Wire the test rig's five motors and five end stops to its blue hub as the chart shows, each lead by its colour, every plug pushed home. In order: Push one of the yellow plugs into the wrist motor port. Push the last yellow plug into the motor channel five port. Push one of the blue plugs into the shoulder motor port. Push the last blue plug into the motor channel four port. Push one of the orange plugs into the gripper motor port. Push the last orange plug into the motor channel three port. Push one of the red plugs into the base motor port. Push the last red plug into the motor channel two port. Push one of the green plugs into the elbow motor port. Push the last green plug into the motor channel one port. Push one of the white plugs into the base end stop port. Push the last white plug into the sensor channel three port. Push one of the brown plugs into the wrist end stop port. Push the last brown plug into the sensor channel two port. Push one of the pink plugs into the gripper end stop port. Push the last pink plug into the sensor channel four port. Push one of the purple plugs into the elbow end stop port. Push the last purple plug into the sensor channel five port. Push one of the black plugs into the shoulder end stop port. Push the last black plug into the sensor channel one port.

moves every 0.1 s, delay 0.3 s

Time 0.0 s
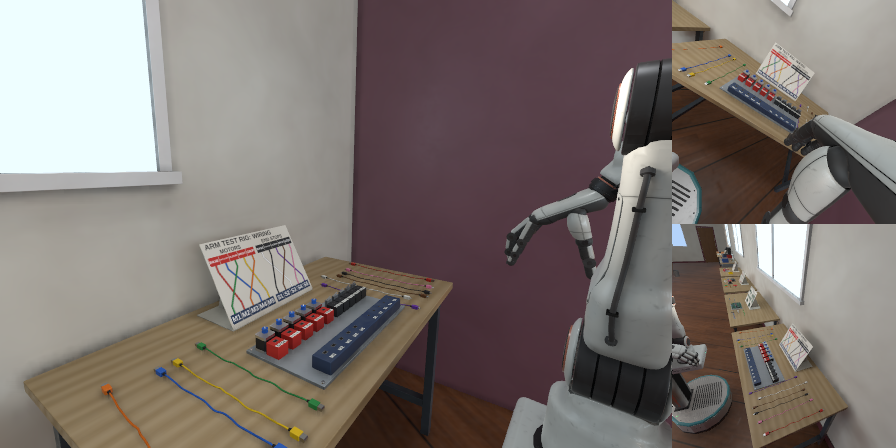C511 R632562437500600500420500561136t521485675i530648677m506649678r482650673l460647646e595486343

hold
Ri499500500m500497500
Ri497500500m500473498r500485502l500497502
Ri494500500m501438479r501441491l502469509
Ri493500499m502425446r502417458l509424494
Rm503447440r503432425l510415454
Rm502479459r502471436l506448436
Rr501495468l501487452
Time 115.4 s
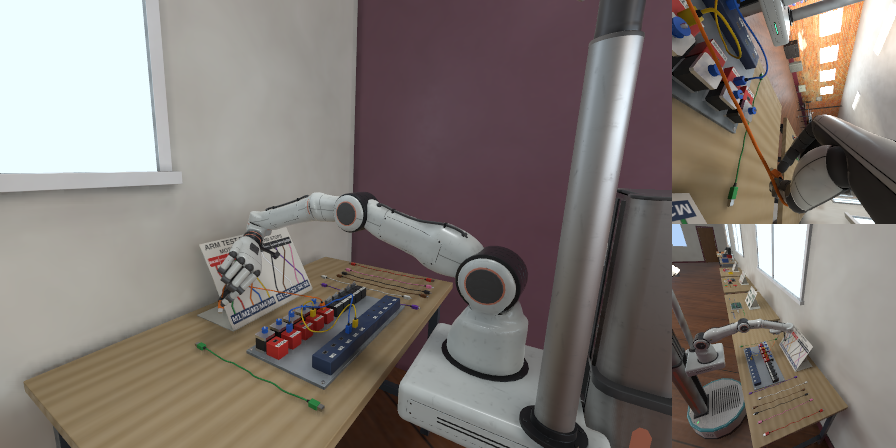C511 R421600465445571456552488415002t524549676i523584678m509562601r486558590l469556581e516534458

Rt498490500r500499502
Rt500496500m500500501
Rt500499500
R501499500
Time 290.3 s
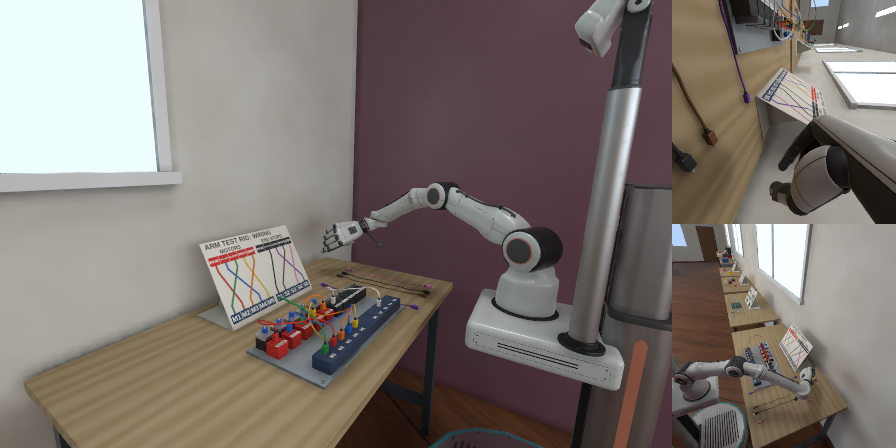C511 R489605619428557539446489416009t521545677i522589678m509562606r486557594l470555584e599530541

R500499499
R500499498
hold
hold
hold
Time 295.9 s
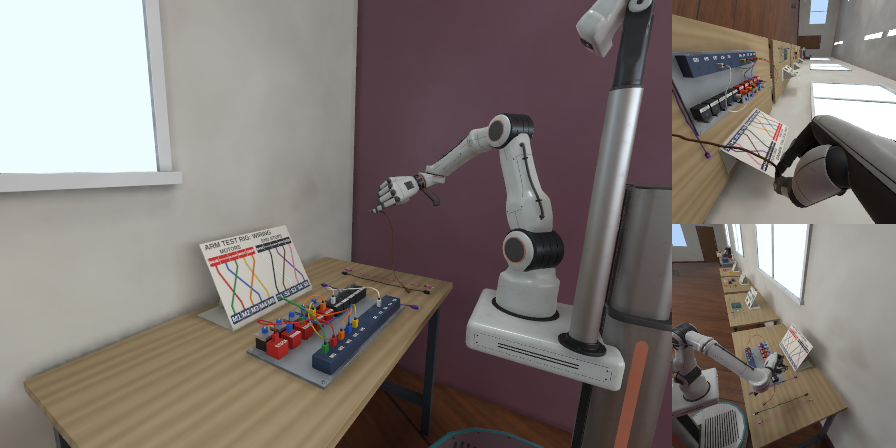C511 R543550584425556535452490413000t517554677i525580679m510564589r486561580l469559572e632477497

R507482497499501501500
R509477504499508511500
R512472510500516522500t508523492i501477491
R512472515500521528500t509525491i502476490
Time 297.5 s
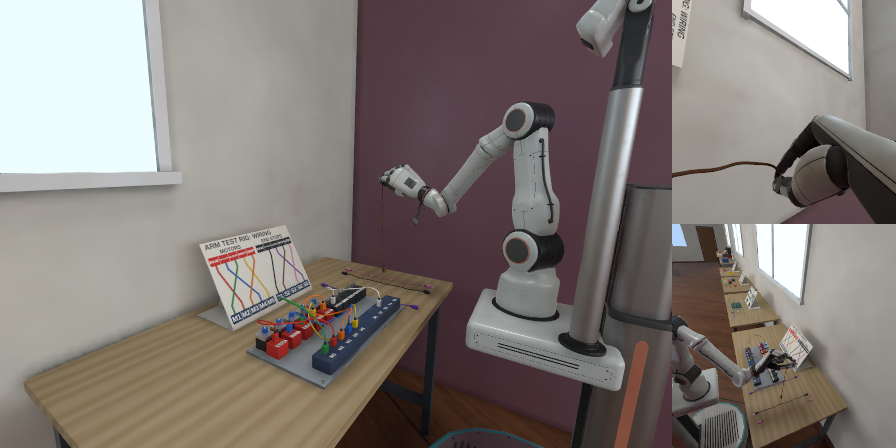C511 R550522602465501594431433475000t519553677i524581679m510564589r486561580l469559572e633472482

R462504522488522508500
R462503523486521509500
R464504523484520511500
R468505521483517512500
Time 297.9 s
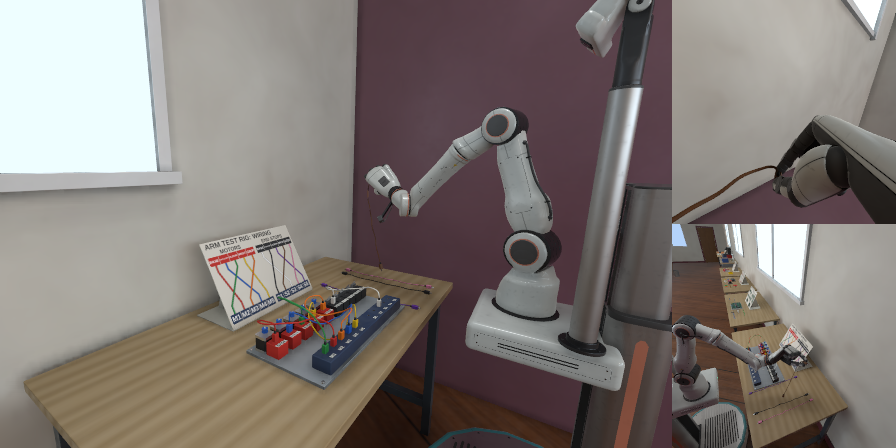C511 R538524614498510600437422506000t519553677i524581679m510564589r486562580l469559572e619476489

R471505520482514513500
R475505519482512514500
R476506519481509515500
R477508521480507516500
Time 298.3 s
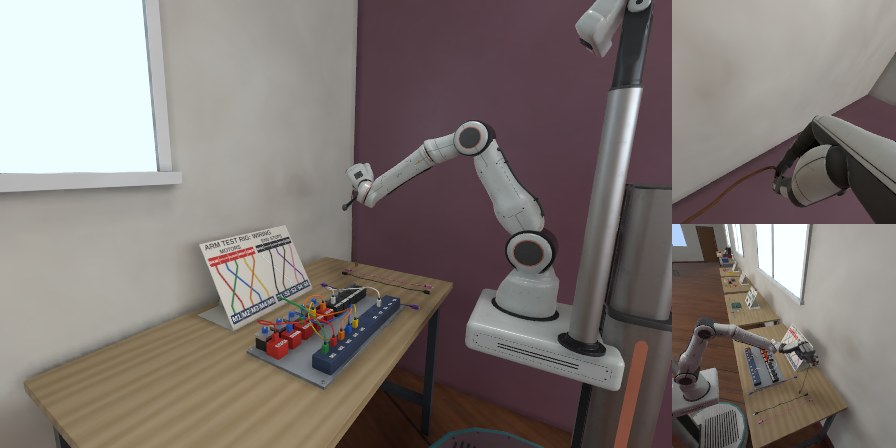C511 R524527625524534591458419541000t519553677i524581679m510564589r486562580l469559572e602484496

R479508522479505517500
R480510522478502519500
R482510522479499520500
R486510519481497518500
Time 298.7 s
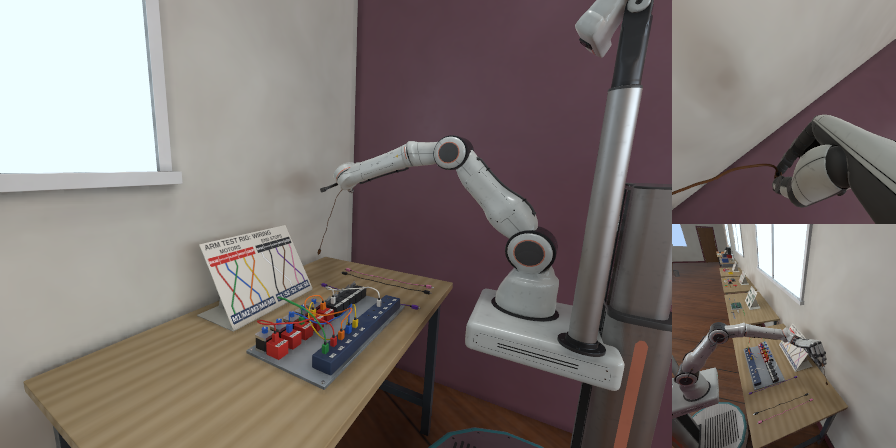C511 R514532633525564573485428568000t519553677i524581679m510564589r486562580l469559572e590495503

R489509515485496515500
R492505509491496511500
R496503504496497506500
R499504497499499503500
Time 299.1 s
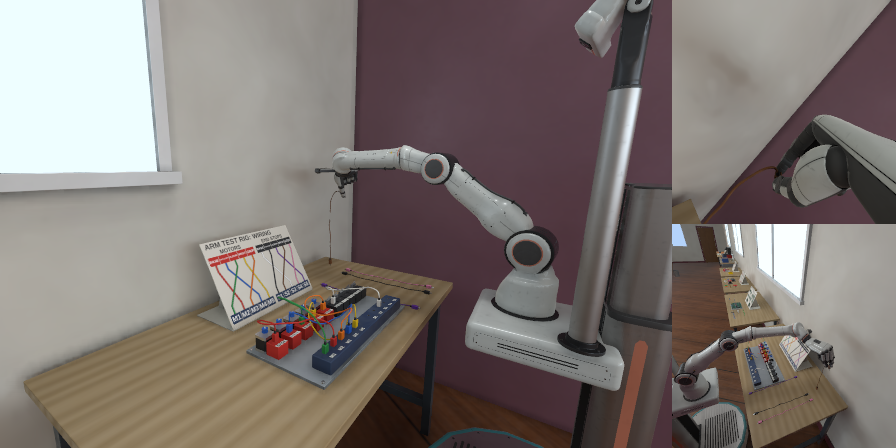C511 R507538640508585552502448585000t519553677i524581679m510564589r486562580l469559572e585507514

R501509490t506522493i503480493
R503515482500500501500t505514496i501487496m500500499r499500499
R506521474498501503500i501488496
R509527466495503507500
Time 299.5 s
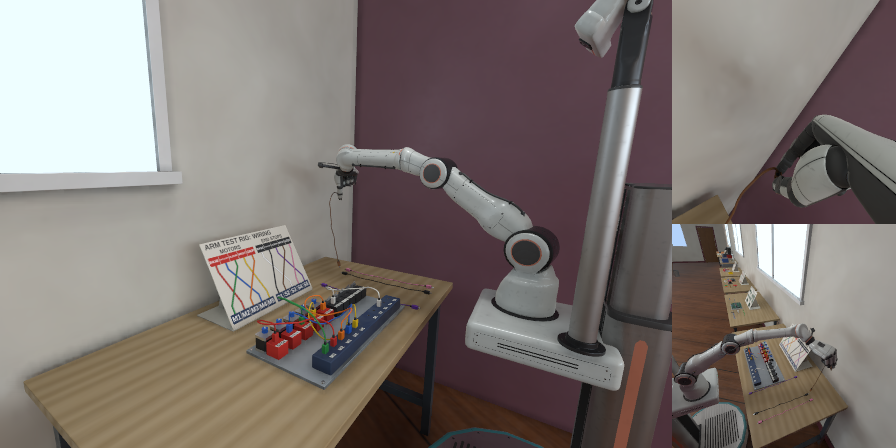C511 R503541643494591541505459591000t519553677i524581679m510564589r486562580l469559572e586509517

R512528460491504511500t505517495i502485495
R515526454486505515500t504519494i502482494m500500501
R517521448482507519500t505521493i503480493
R518520440479509522500t505524492i504477492
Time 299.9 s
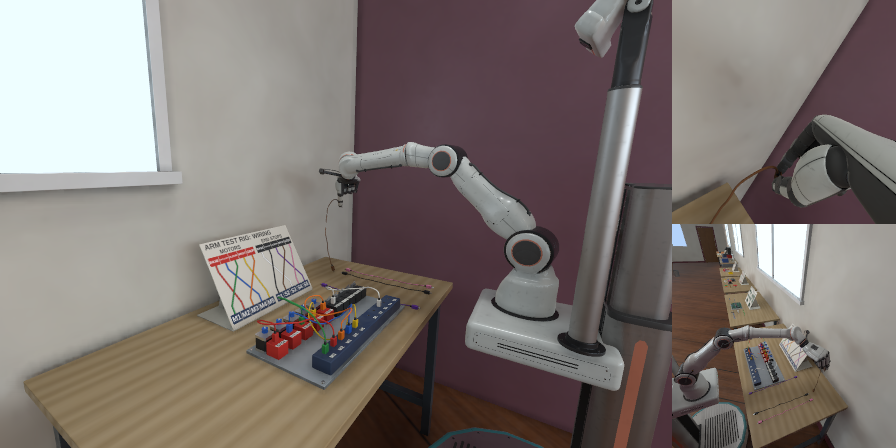C511 R504550633489592539509462592000t520553677i523582679m510564588r485561579l469559572e592498509

R519523433478511522500t505526490i504475490
R520529427478513521500t505527490i504474490
R520537424479514519500i504474490
R519542425483514515500t505526490
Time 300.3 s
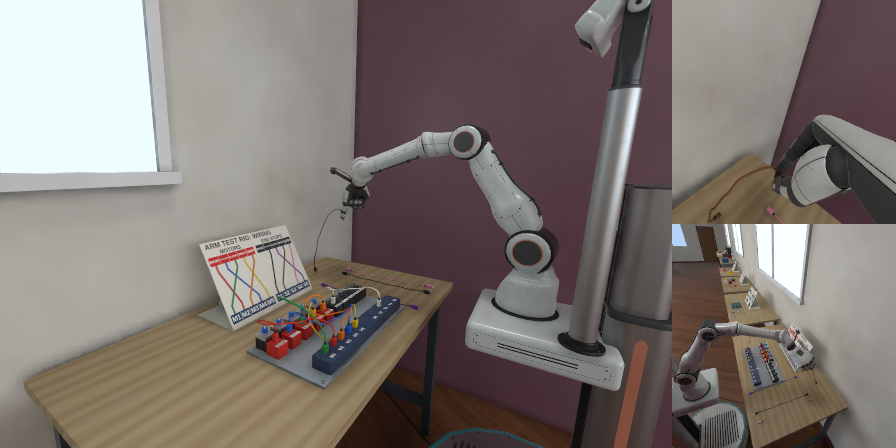C511 R508561609465591522526487596000t520553677i523581679m510564589r485561579l469559572e604484498

R516546429488513510500
R513544437494511504500
R511544444498510500500
R508542452503508496500
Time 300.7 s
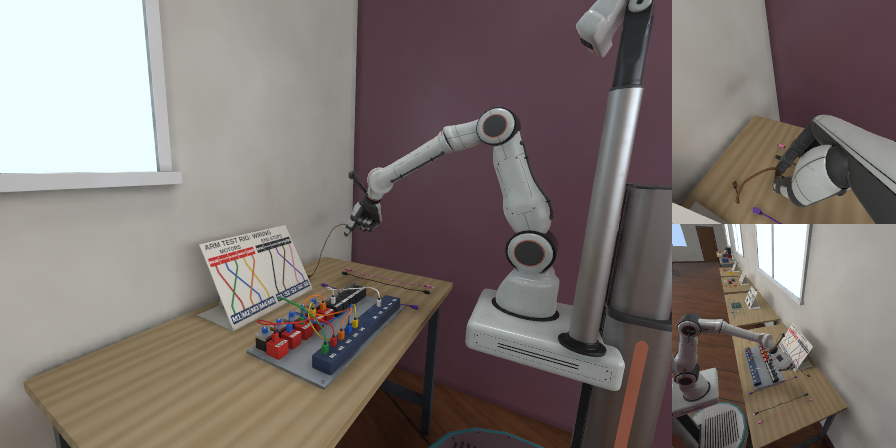C511 R514576576440580510544522587000t519554677i524581679m510565589r485561579l469559572e617475484

R505542459507507493500
R502540467510505491500
R501536474511504491500
R500528481510502492500
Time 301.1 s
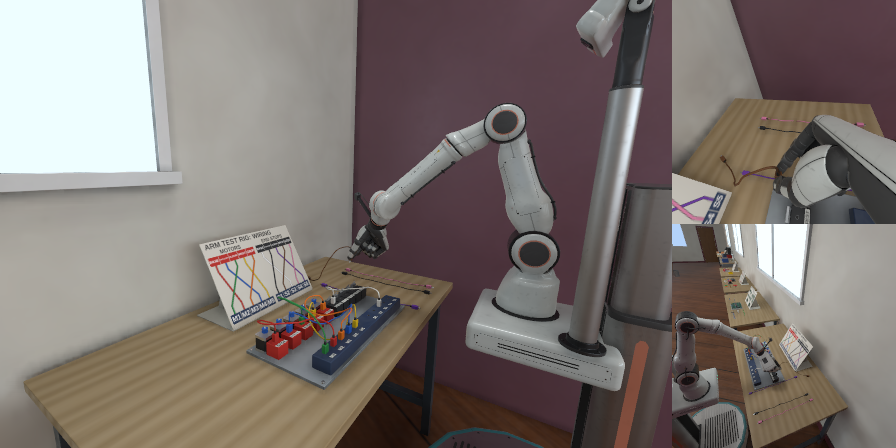C511 R518594551440578518557525579000t518554677i524581679m510565589r485561579l469559572e615475478

R500520487508501493500
R501511493504500496500t506522493i502478492
R501505497t505514496i501485495m500500499
Rt505513496i501486496
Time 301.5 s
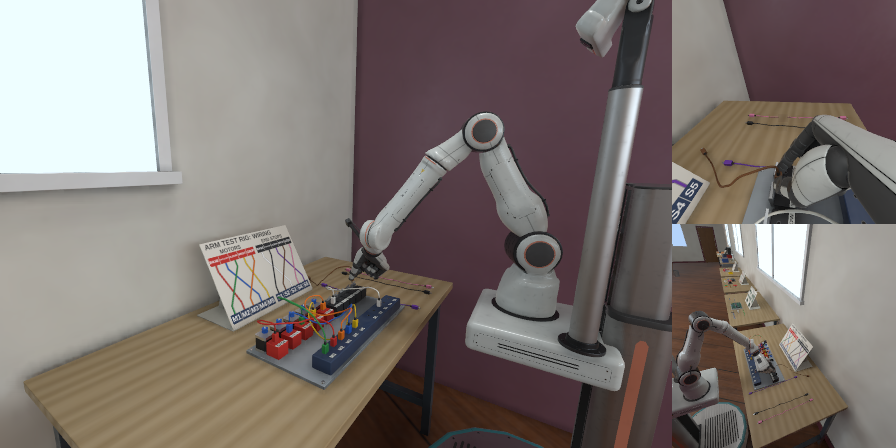C511 R519610540452581534564505577000t518554677i524581679m510565589r485561579l469559572e598482476

Ri502487496
hold
hold
hold
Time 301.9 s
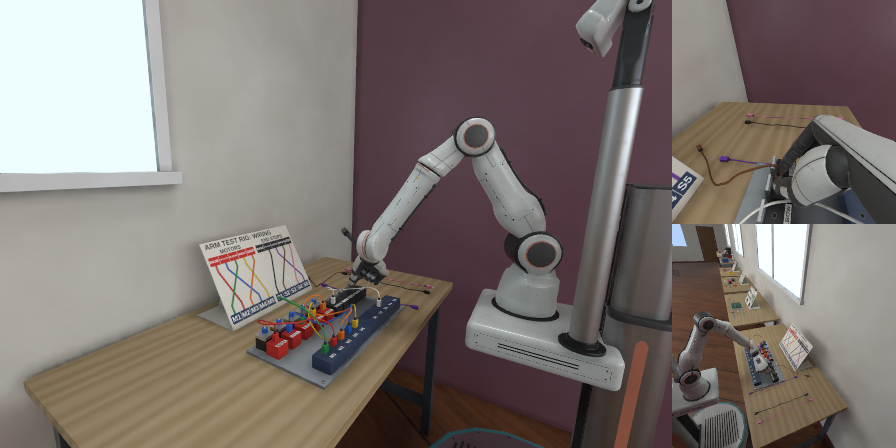C511 R519613539455581537564500577000t519553677i522581679m510565589r485561579l469559572e594484475

hold
R502499501
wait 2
Rt503514496m500500501
hold
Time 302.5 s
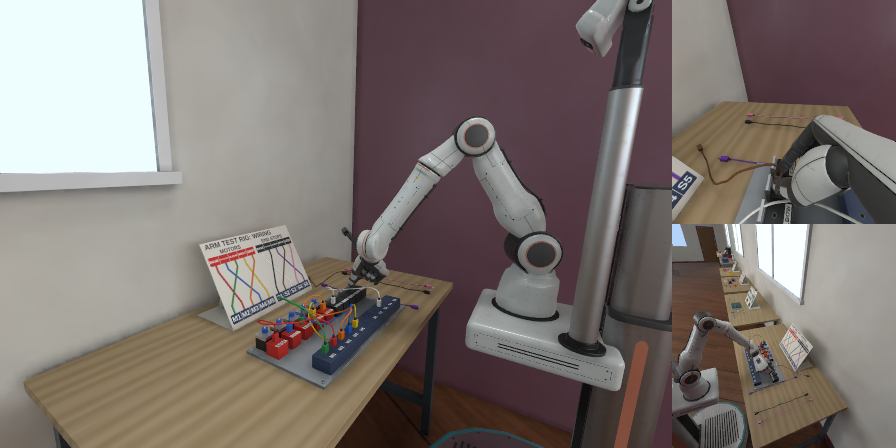C511 R519613539455581537564500577000t519553677i522581679m510565588r485561579l469559572e594484475

hold
R500500499
R500503498
R500504498
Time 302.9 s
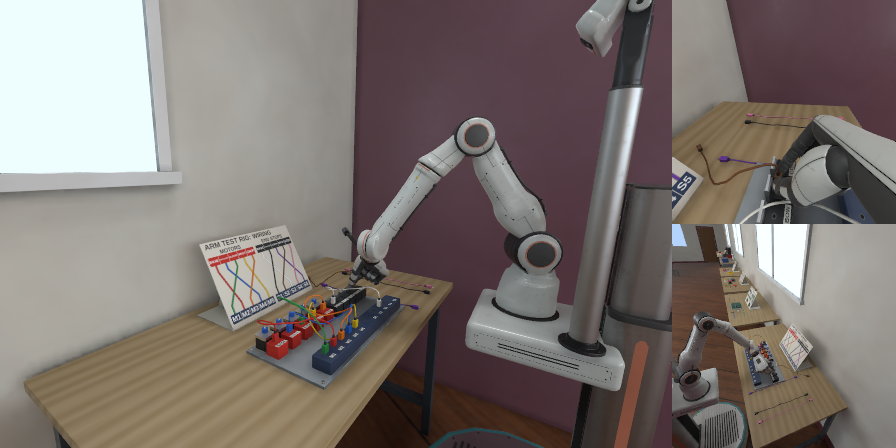C511 R519613539455581537564500577000t519553677i522581679m510564589r485561579l469559572e594484475

R501504499
R501503500t502514496
R501503501
R501502501
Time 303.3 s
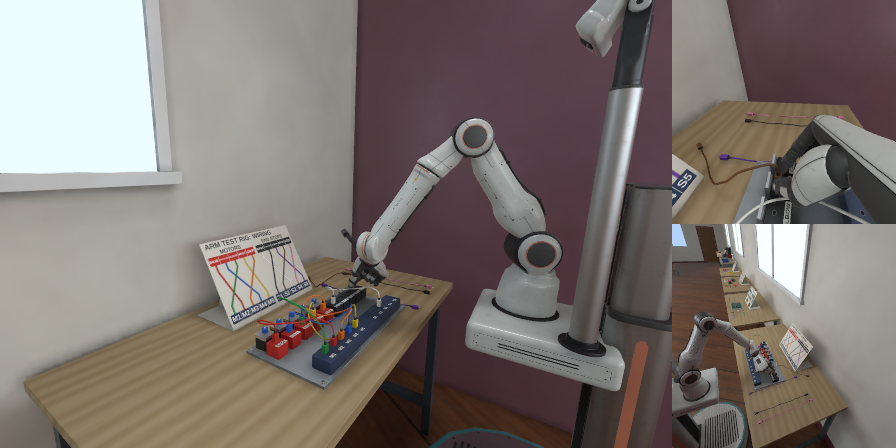C511 R519615538455581537564500577000t519553677i522581679m510565589r485561579l469559572e593485475

R502503500t503515495
hold
Rt503517494i503484494
Rt503519494i503481493
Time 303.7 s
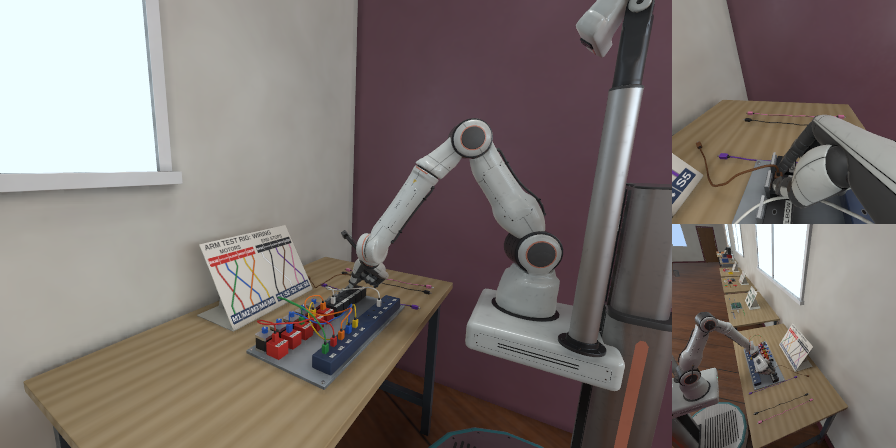C511 R519616538455581537564500577000t518553677i522581679m510565589r485561579l469559572e592485476

Rt503522493i504479492
Rt503525491i504476491
R500502501t505533487i506468487
R500504501i505467486
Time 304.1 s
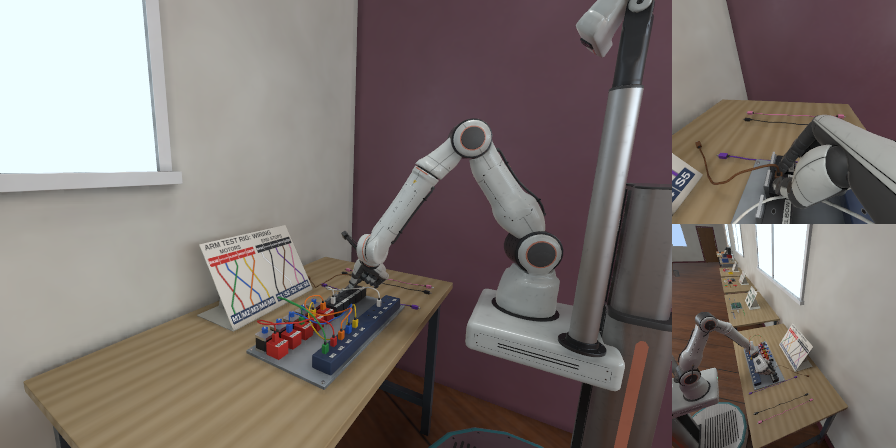C511 R519616538455581537564500577000t519553677i523581679m510565589r485561579l469559572e592485476

R500505501t506533487
R501506501
R501507501
R501509501
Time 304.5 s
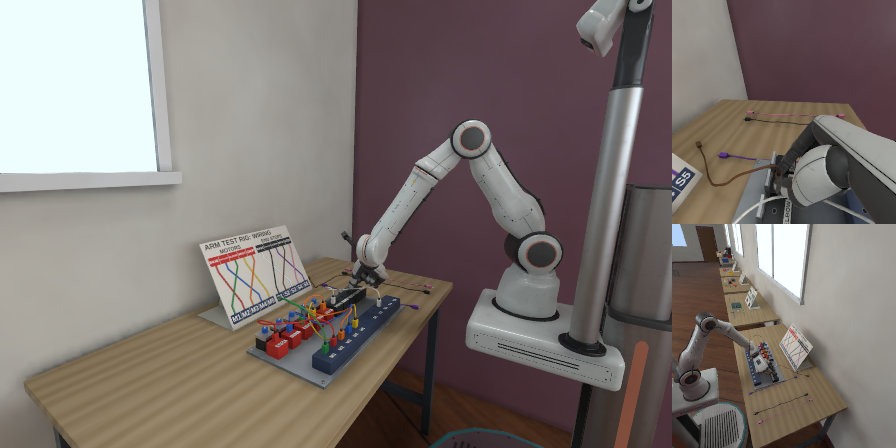C511 R519617538455581537564500577000t518554677i523581679m510565589r485561579l469559572e591486476

R501510501
R500510501
R501508500
hold
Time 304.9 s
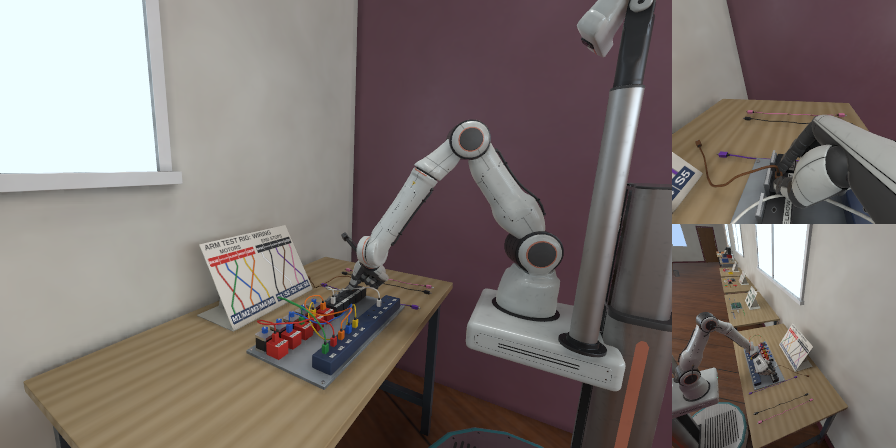C511 R519618538455581537564500577000t518554677i524580679m510565589r485561579l469559572e591486476

hold
R500505501t506531488i505468486r500500501
R500502501t505519493i503479491m499500503r501498503l501498503
R501501501t504502498i500497497m499498509r500498505l501498505
R501499501t504492500i499507499r500497512l501497510
R501498500t503491501i498507500m500499506l501498509
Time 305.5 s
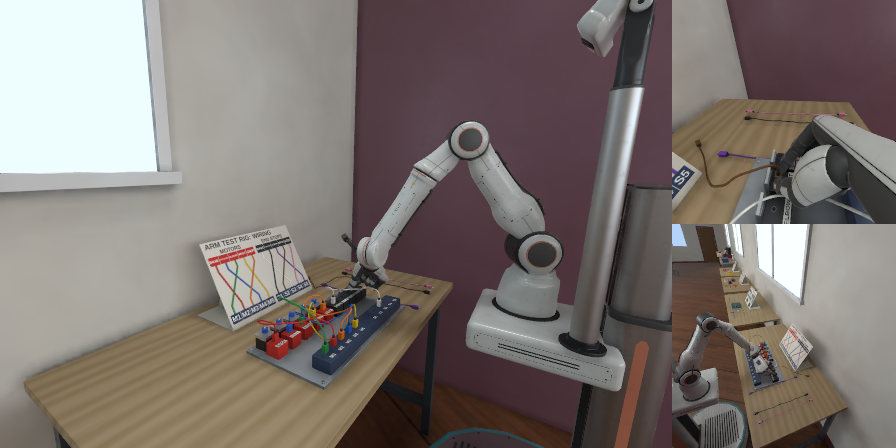C511 R519618538455581537564500577000t518554677i523581679m510565589r485561579l469559572e590486476

R501494499t503491501i498507500m500500503
R505485497t500496500i499503500m500500503r500500503
R509474495t500499500i500501500m500500503l500500501
R511462493t500501500m500500503
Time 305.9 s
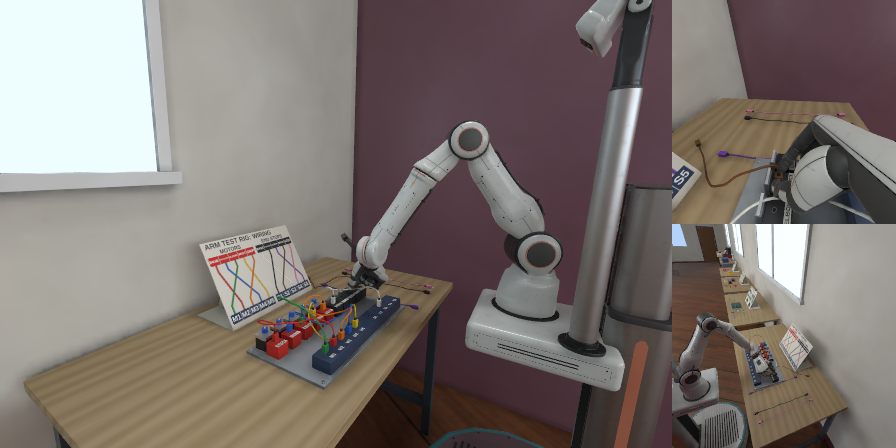C511 R519618538455581537564500577002t521549676i523584678m509563598r486558589l469556580e591486476

R510453493t500501500m500500503
R506443496i500499500
R502438500502499499500m500499502
R494446507507493496500
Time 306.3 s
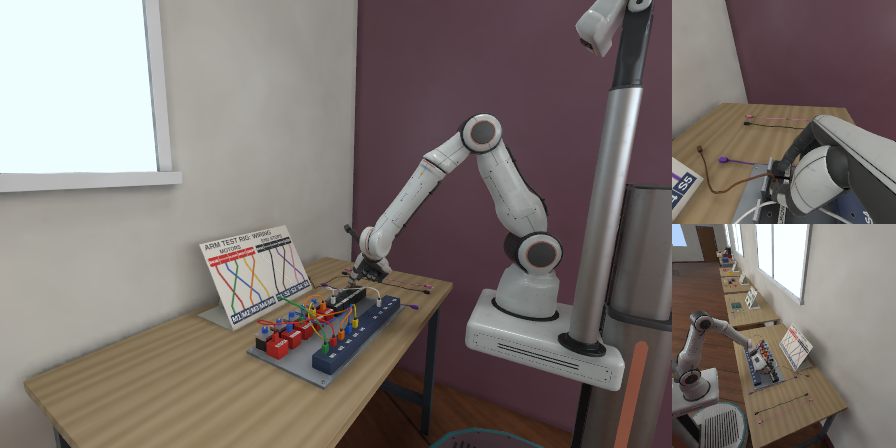C511 R522608536455581537564500577010t522544677i522589678m509563602r486557594l469555584e599481474

R487459513513487494500
R482477520519482493500
R479490523523478493500
R477498524523476493500
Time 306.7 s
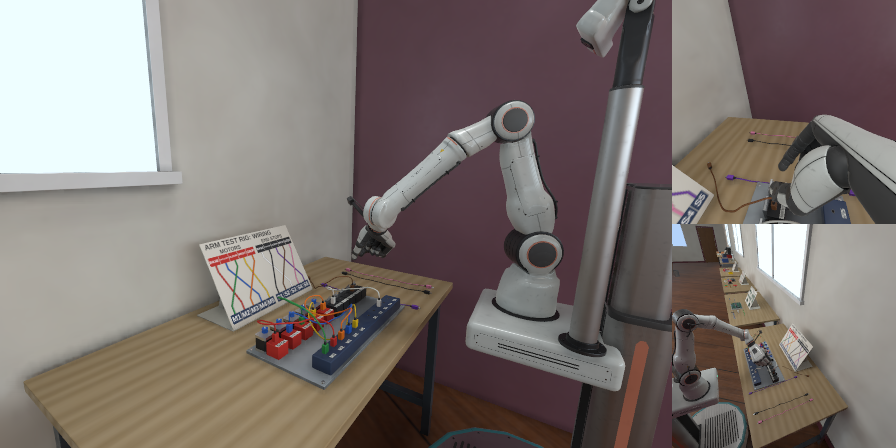C511 R522583536455581538560495580009t522544677i522588678m509562605r486557594l469555585e616474471

R478500524522476493500
R479500523520477493500
R479502524518477494500
R479503525517478494500
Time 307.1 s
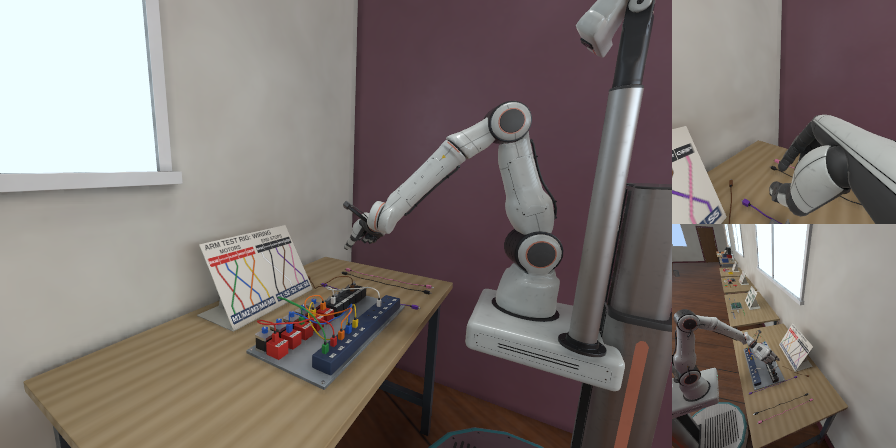C511 R513577546453575547531464588009t522544677i522588678m509562605r486557594l469555585e613475472

R479504526516478494500
R478505525515478494500
R478506526515478493500
R478507527515478493500
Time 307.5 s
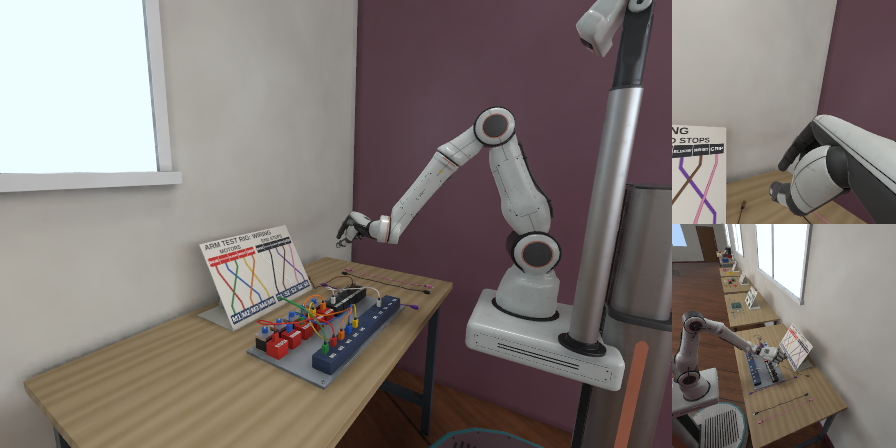C511 R504578557446569549495440580009t522544677i522588678m509562605r486557594l469555585e608478479

R479508527514478493500
R479509527515478492500
R479510527516478491500
R478511527517477490500
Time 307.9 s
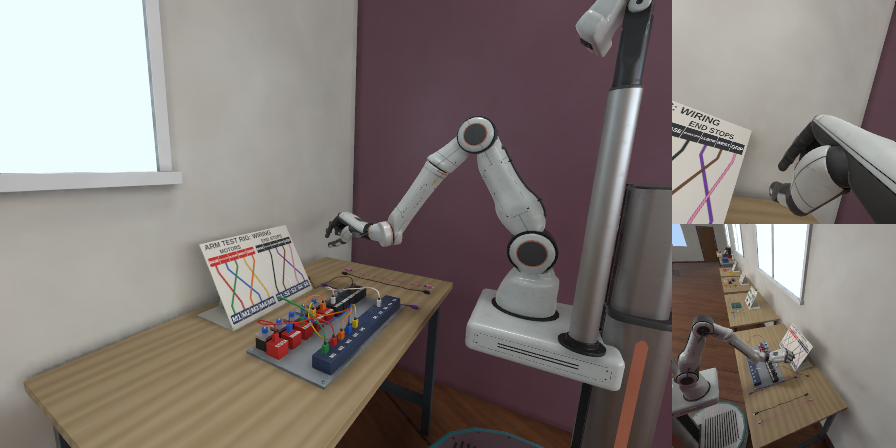C511 R493580569439566545464427558009t522544677i522588678m509562605r486557594l469555585e603482490

R479512526517477489500
R479514526519477489500
R478515526521477488500
R478518527523478487500
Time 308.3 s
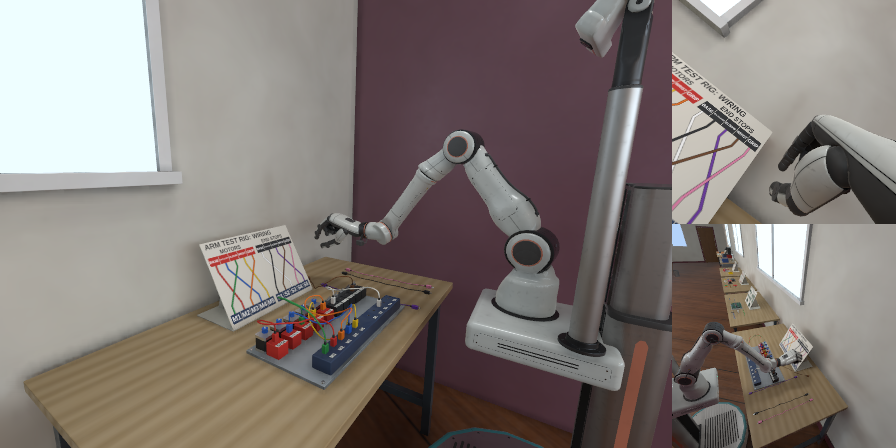C511 R483584580436566540438425524009t522544677i522588678m509562605r486557594l469555585e599490505

R478519526525479486500
R478522525527479485500
R478523525528480485500
R480522524527482485500
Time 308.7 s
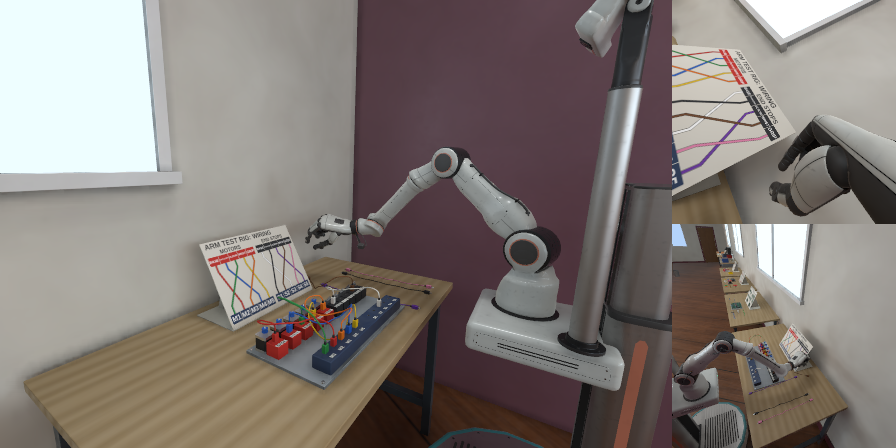C511 R473591592437567538423440479009t522544677i522588678m509562605r486557594l469555585e594503518

R485517517521486489500
R491510511514492493500
R496504505507496497500
R499500501
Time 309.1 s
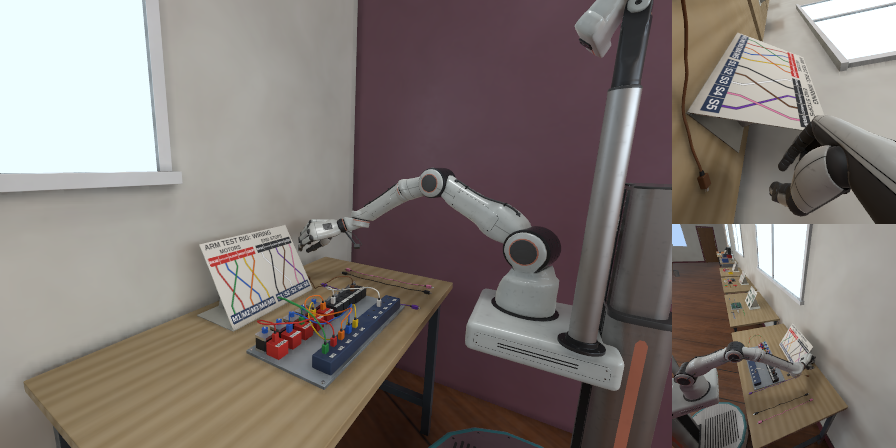C511 R463601604441566546425476438009t522544677i522588678m509562605r486557594l469555585e587520527

hold
hold
hold
hold
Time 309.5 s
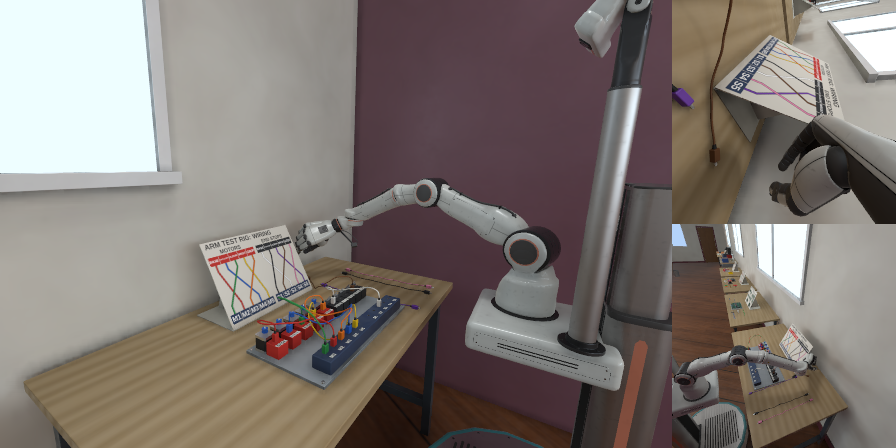C511 R461604607442564550429490430009t522544677i522588678m509562605r486557594l469555585e585527529

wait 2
R506509504502506501500
R511520508503512502500
R515529498502510502500
R516535484501505501500
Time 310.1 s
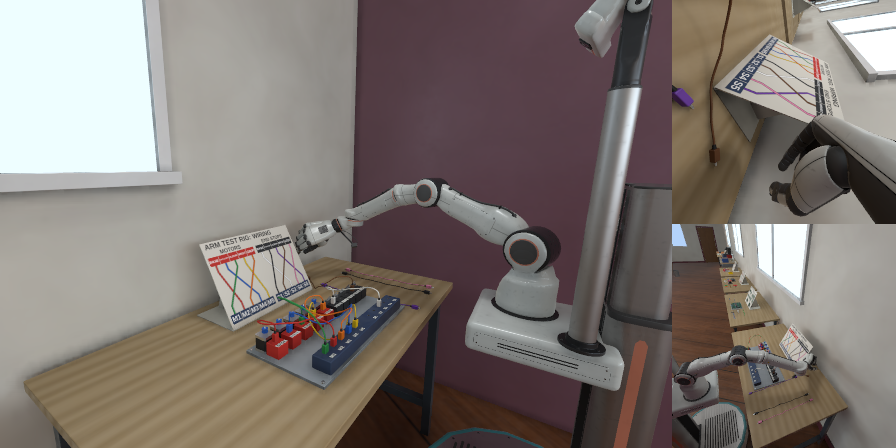C511 R461604607442564551428490431009t522544677i522588678m509562605r486557594l469555585e585527529

R515538476
R514538474501501500500
R511532480
R507524486
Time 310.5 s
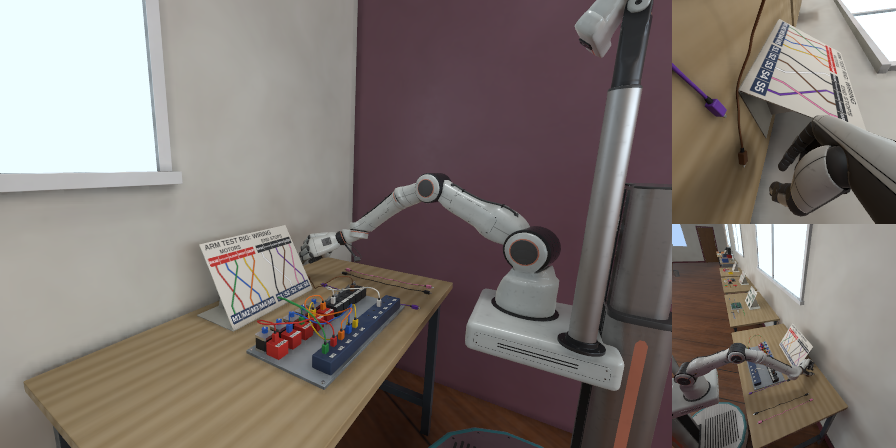C511 R467618605447562559421489440009t522544677i522588678m509562605r486557594l469555585e585522527

R503518493
R502514497
R501508499
hold
